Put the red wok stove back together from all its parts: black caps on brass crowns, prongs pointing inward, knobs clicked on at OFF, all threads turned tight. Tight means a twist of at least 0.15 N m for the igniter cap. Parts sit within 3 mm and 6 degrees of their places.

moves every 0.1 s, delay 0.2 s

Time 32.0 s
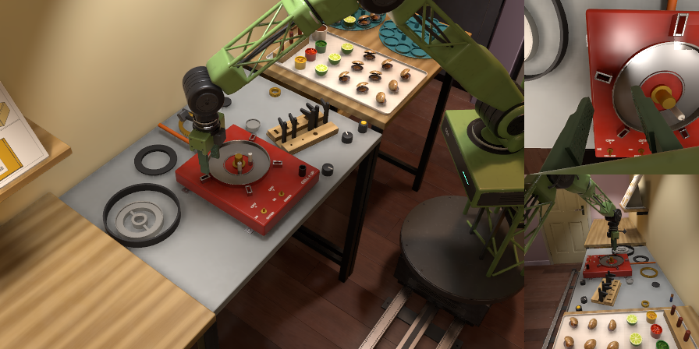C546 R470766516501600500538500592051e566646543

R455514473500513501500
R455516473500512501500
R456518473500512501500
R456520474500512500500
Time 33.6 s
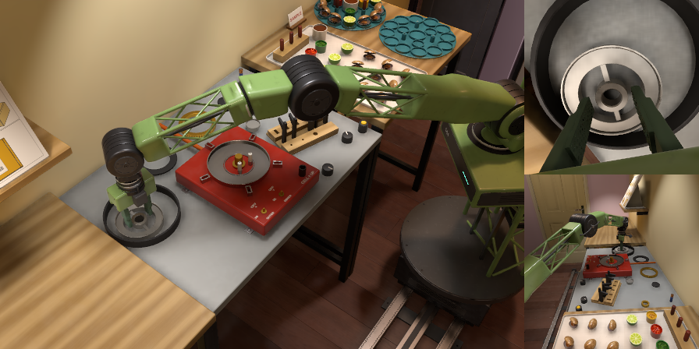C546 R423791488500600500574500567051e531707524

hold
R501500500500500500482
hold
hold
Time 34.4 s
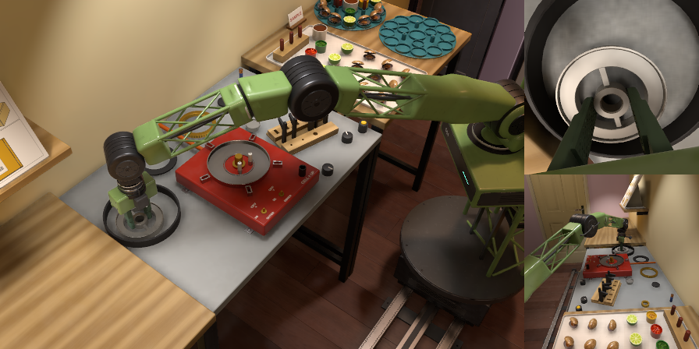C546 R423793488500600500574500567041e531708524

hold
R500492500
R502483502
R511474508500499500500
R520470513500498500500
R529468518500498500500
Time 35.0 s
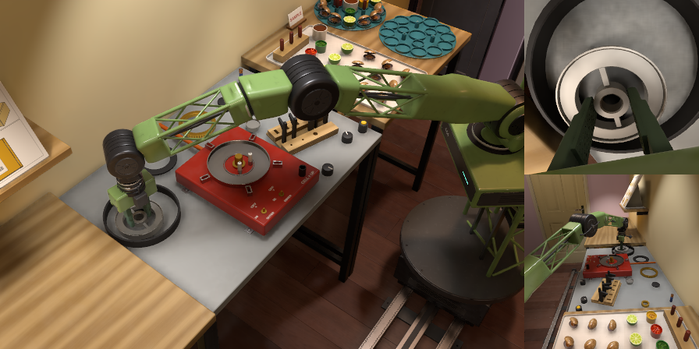C546 R424790488500600500574500567041e531706525

R534472522500497500500
R537475525500497500500
R538477525500498499500
R539480525500497499500
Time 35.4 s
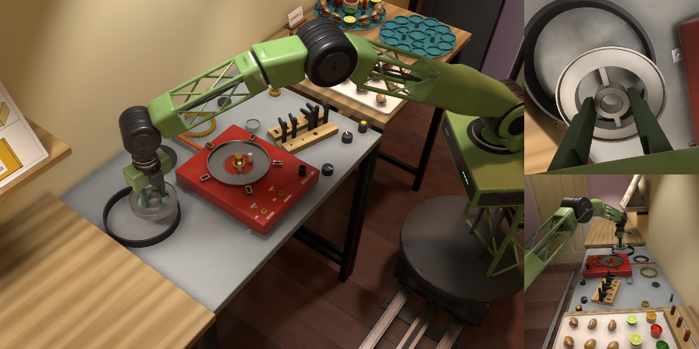C546 R435778496500600500572500570041e541682530

R539482526500497499500
R540483526500497500500
R540485526500497500500
R540487526501497499500
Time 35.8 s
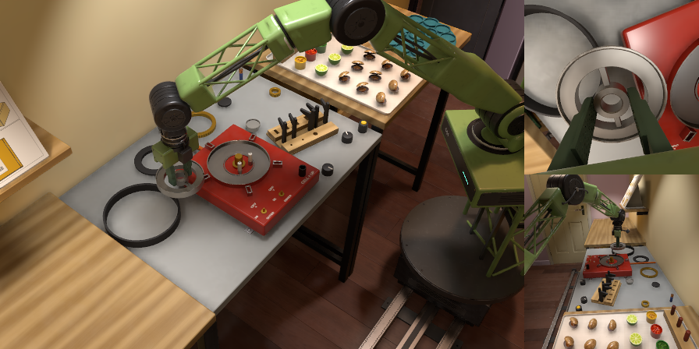C546 R453769507500600500569500573041e554660538

R540489527501497499500
R541492527500497499500
R540496526500497500500
R534503522500498500500
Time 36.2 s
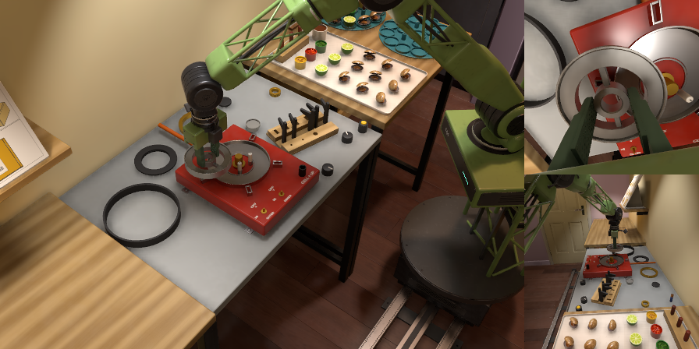C546 R471764519500600500565500576041e568643545

R526507517500498499500
R515510511
R507510504
R502505501
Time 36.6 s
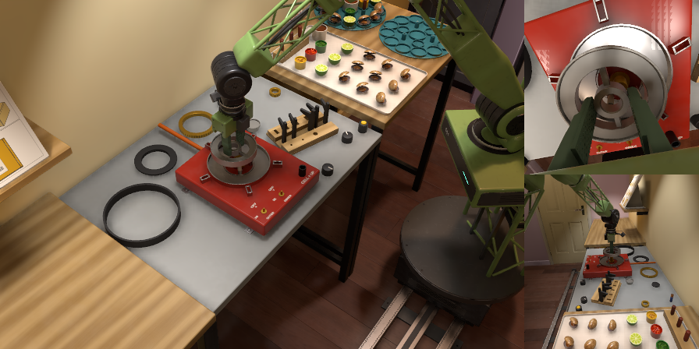C546 R486765529500600500562500578041e577634551

hold
hold
hold
R500505500
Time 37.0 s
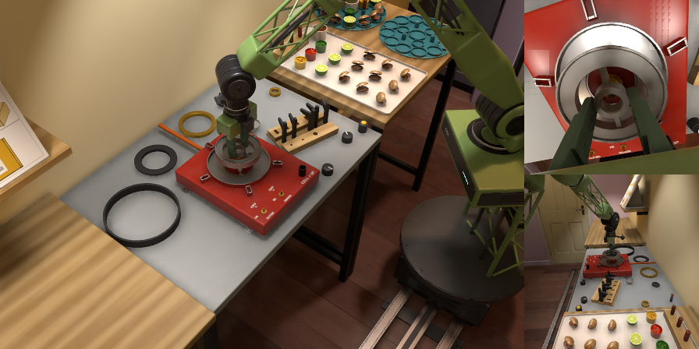C546 R488768530500600500562500579041e577634551

R500511500
R500514500
R500513499
R500513499
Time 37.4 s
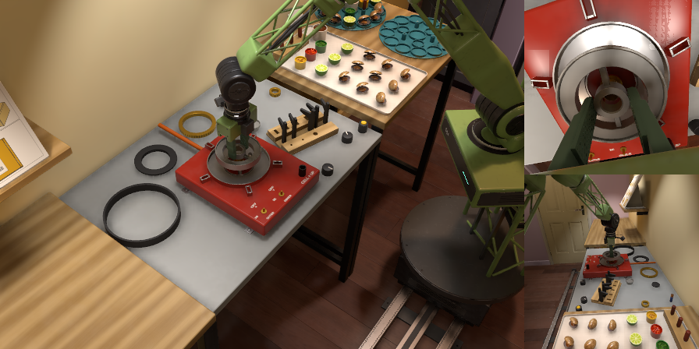C546 R488770530500600500562500579041e575635551

R500512500
R500509500
R500506500
hold
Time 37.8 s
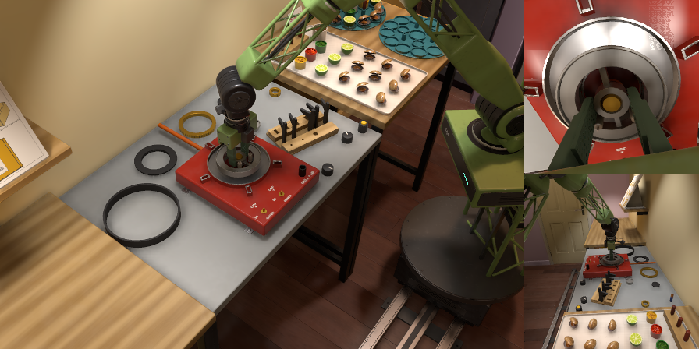C546 R488777530501600500562500579041e572638550

hold
R500501500500500500510
R500501500500500500508
hold
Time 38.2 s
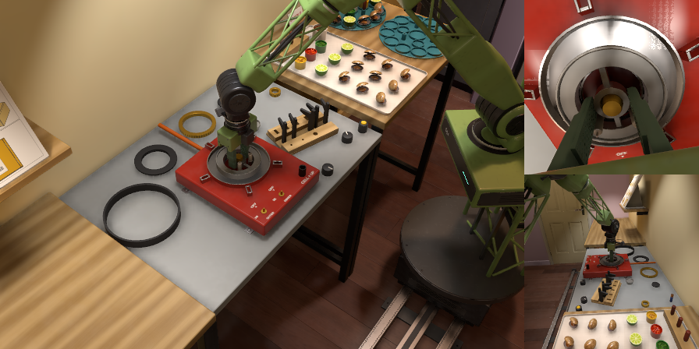C546 R488778530500600500562500579041e572638550

hold
hold
hold
R500491501
R500482502
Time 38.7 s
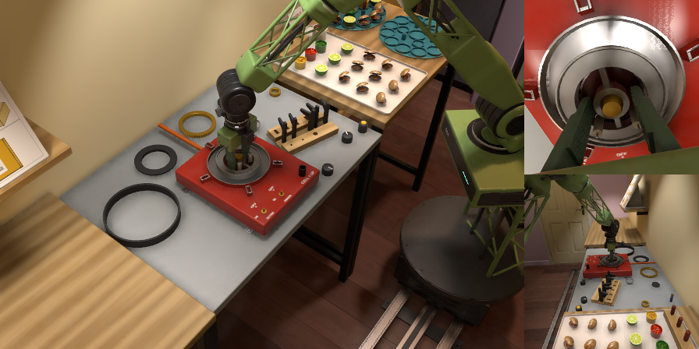C546 R488778530500600500562500579049e572638550

R502476509
R503476517500500500517
R505480531
R506487542
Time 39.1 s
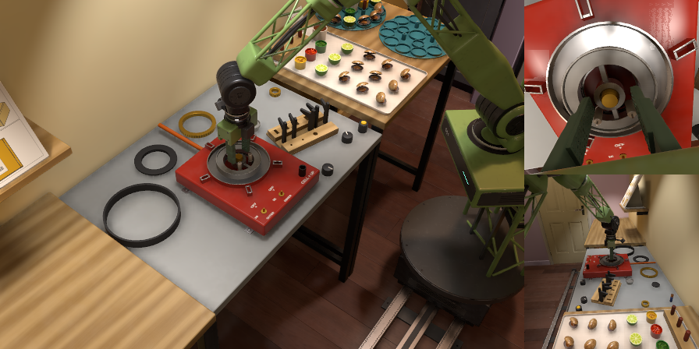C546 R488772531500600500562500579049e575635552

R508495548
R509501550
R508507551
R508513550
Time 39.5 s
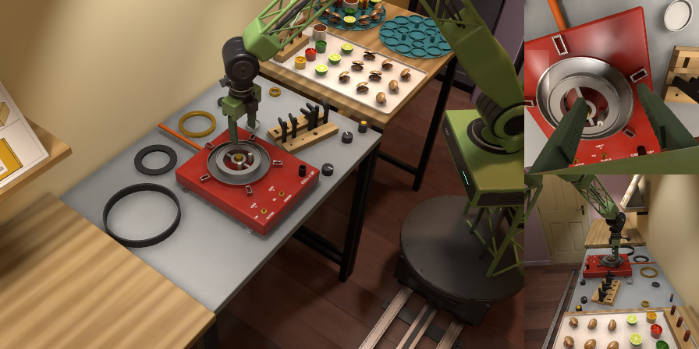C546 R491766548500600499562500579066e580630562

R508519548
R508523545
R506526536
R504528526
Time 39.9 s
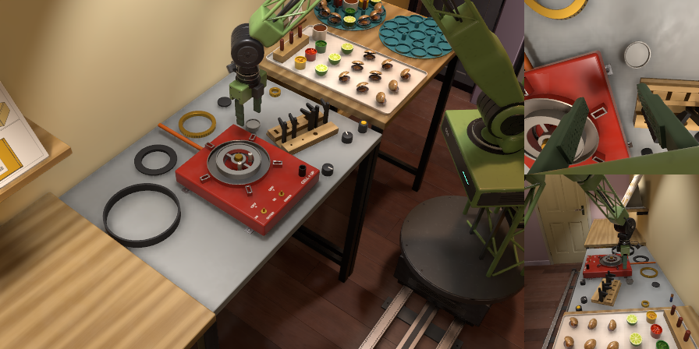C546 R495771571500600499562500579066e579629574

R503524515
R501517505
R500508500
hold
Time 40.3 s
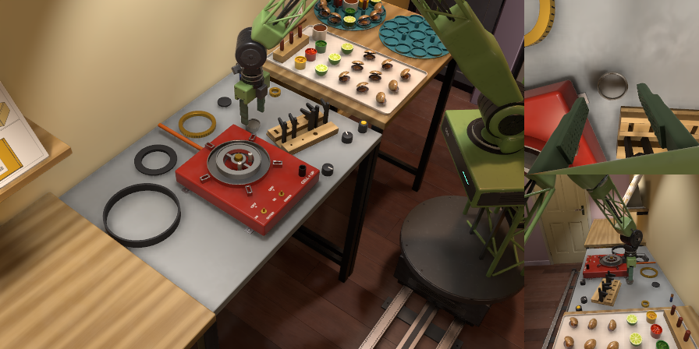C546 R497783583501600499562500579066e574634581

hold
hold
R500509500
R500517501
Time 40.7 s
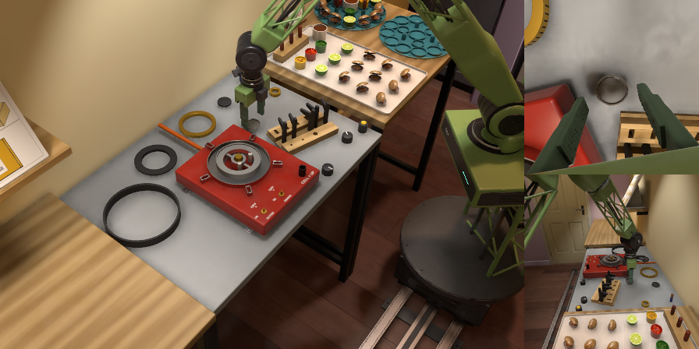C546 R497785583500600500562500579066e573635581

R500518501
R501512500
R500506499
hold
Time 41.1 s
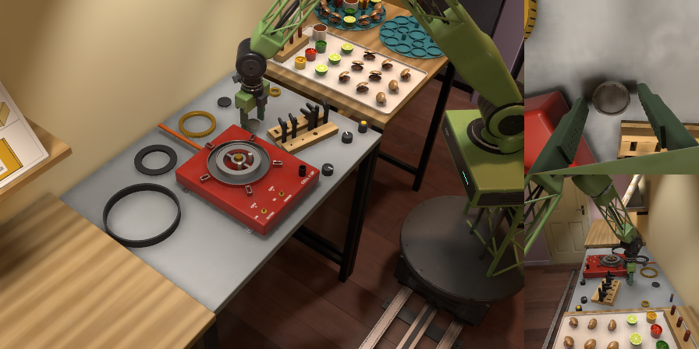C546 R497791583501600500562500579066e569637581

R500500500
R500500500500500500473
hold
hold
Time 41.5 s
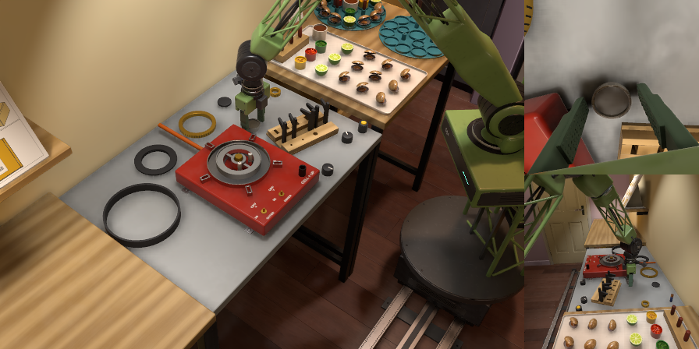C546 R497792583500600500562500579066e568638581

hold
hold
hold
R500500500500500500493
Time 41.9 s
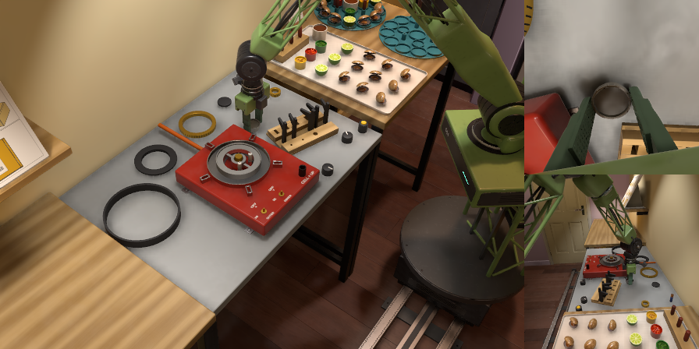C546 R497792583501600500562500579046e568638581

R500500500500500500504
hold
hold
hold
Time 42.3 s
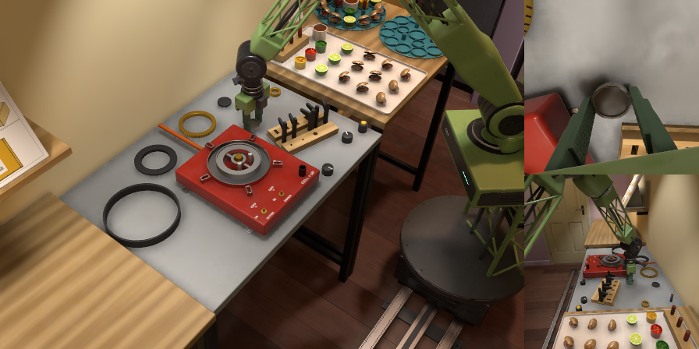C546 R497792583500600500562500579046e568638581

hold
R500490500
R500479499
R499467494
R497460486
R497459476
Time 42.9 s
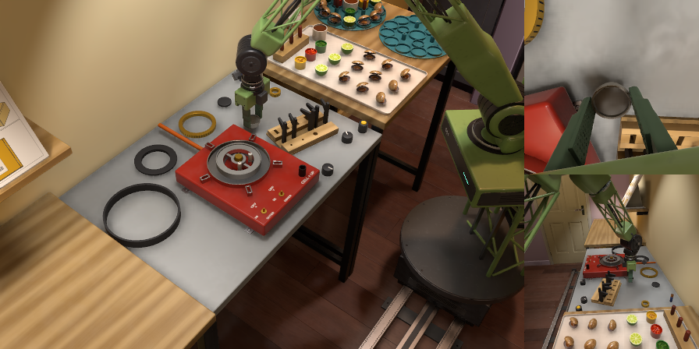C546 R497786582500600500562500579046e571636580

R495463467
R493470460
R492476456
R492484453
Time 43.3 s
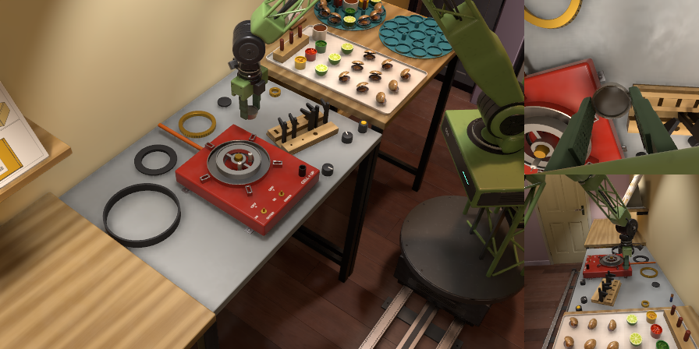C546 R495769571500600500562500579046e580629575

R492489451
R491495450
R492501451
R493508456
